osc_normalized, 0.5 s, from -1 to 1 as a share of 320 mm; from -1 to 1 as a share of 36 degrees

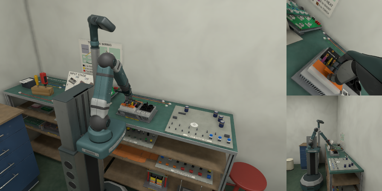R 4 482 105, -5 -2 -100, 0 100 -2, 8, tips 16 34 124, 23 57 125, 6 57 126. Base. Camera 593 -719 867, -32 83 -45, 93 37 4

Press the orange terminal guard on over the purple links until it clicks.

[0.000, 0.000, 0.000, 0.000, 0.000, 0.000, 0.56, -0.003, -0.036, 0.004, 0.003, 0.031, 0.003, 0.000, 0.034, 0.002, 0.000, 0.000, 0.000]
